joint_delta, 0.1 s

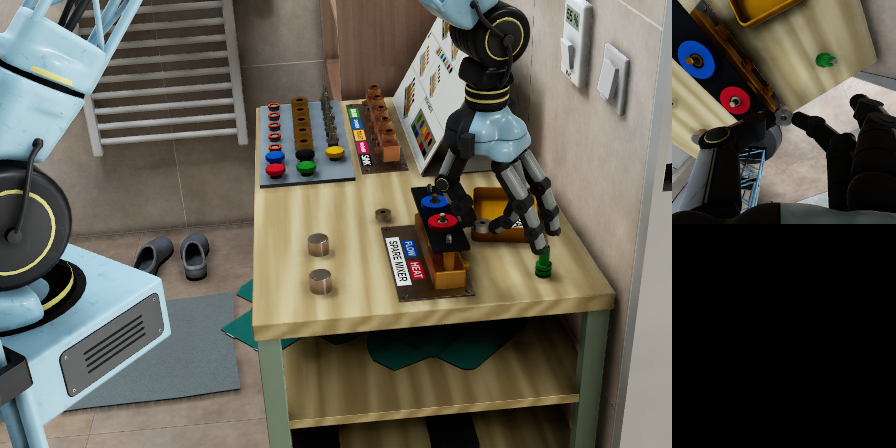R joints 16 35 -13 105 12 42 53, 644 -281 118, 0 1 -100, 3 -100 -1, 20, tips 0 -24 175, 30 94 176, 0 20 177, -30 98 175. Torso joints 485. Camera -374 -780 724, 70 53 -47, 58 -82 -6

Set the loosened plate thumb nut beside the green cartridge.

R483561460467561479668485t500511497i500500500m500483494r500498500
